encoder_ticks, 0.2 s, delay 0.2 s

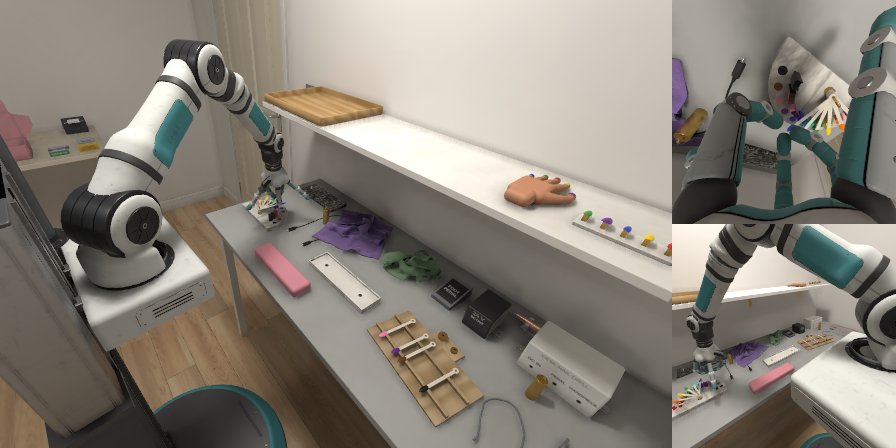R joints -30 48 88 4 35 -38, 606 328 108, 11 11 -99, 41 90 15, 14, tips 0 -15 133, 112 -36 130, 9 12 133, -9 12 133, -112 -36 130. Torso joints 749. Base. Camera 17 -599 745, 58 59 -57, 73 -68 4
1707,2595,3051,2094,2447,1612,14,0,-15,133,112,-36,130,9,12,133,-9,12,133,-112,-36,130,749,0,0,2048

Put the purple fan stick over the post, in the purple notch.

1784,2443,3288,2060,2249,1791,15,0,-15,133,113,-37,129,9,12,133,-9,12,133,-112,-36,130,749,0,0,2048
